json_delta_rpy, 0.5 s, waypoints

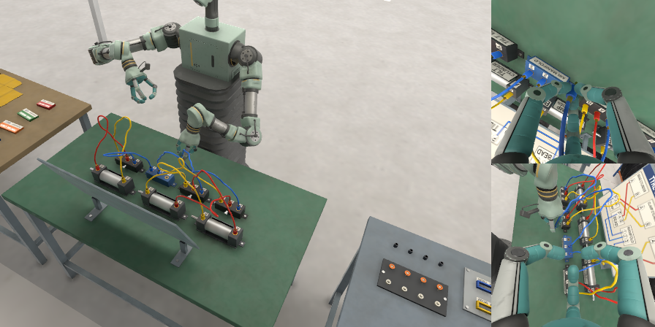R 462 -72 350, 33 70 -64, 90 -43 0, 27, tips 0 -22 133, 19 11 133, -19 11 132. L 477 107 111, 27 -20 -94, -81 49 -34, 9, tips 0 11 145, 11 -5 145, -13 -7 146. Base. Camera 1389 814 1234, -64 -28 -71, -45 89 6

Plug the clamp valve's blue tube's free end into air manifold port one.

{"right": {"position": {"x": 0.6, "y": -0.3, "z": -0.2}, "thumb": {"thumb_x": 0.0, "thumb_y": 0.7, "thumb_z": 0.1}, "index": {"index_x": 0.3, "index_y": 0.1, "index_z": 0.0}, "middle": {"middle_x": 0.8, "middle_y": -0.5, "middle_z": 0.1}}, "left": {"position": {"x": 81.1, "y": -29.8, "z": -17.1}, "rotation": {"roll": 1.7, "pitch": -1.2, "yaw": 10.1}, "grip": 0.15, "thumb": {"thumb_x": 0.0, "thumb_y": -23.1, "thumb_z": -15.0}, "index": {"index_x": -31.1, "index_y": 17.2, "index_z": -25.9}, "middle": {"middle_x": 31.5, "middle_y": 18.0, "middle_z": -26.0}}, "base": {"forward": 0.0, "left": -0.1, "turn_left": 0.0}}
